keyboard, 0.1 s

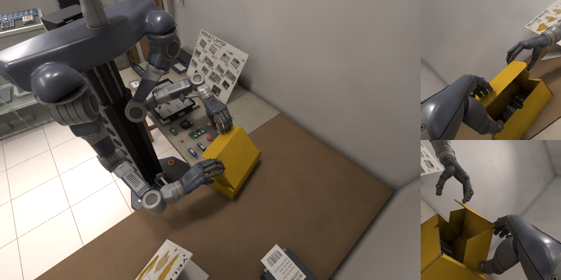R 6 661 371, 81 51 29, 37 -83 42, 68, tips 15 5 125, 21 89 126, 4 88 125, -13 89 122, -27 87 110. L 27 643 575, 29 82 -49, -41 57 71, 68, tips 15 -6 124, 22 -88 126, 4 -88 125, -13 -89 121, -27 -90 109. Base. Camera 805, -1 78 62, 100 2 0

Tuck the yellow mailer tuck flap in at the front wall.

R> x1 L> a4 f8 s5 x1
